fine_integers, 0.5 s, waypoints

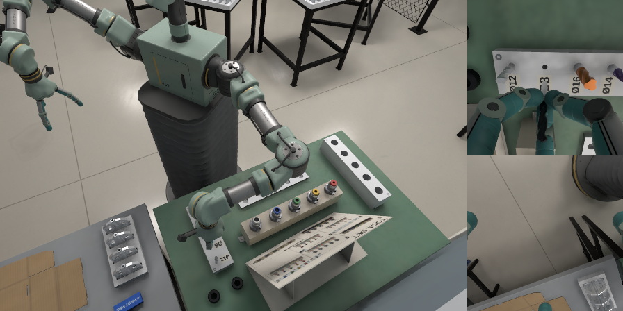R 398 -335 318, 0 0 -100, 0 100 0, 142, tips 0 -82 147, 71 41 147, -71 41 147. L 473 377 122, 0 0 -100, -6 -100 0, 4, tips 0 9 147, 10 -5 147, -9 -5 147. Base. Camera 724 598 1044, -52 -28 -80, -49 87 1
39755,-33527,31821,-1,-31387,-24,14210,0,-8183,14668,7069,4080,14674,-7071,4080,14674,47347,37731,12168,-31392,934,-65,393,0,850,14662,980,-516,14665,-876,-546,14689,0,0,0

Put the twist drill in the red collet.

39684,-33503,31850,-2,-31403,-27,14210,0,-8180,14669,7068,4079,14675,-7068,4079,14675,37045,43034,16948,-31318,-1978,2,0,0,322,14371,275,-116,14263,-226,-96,14339,2,-14,-5
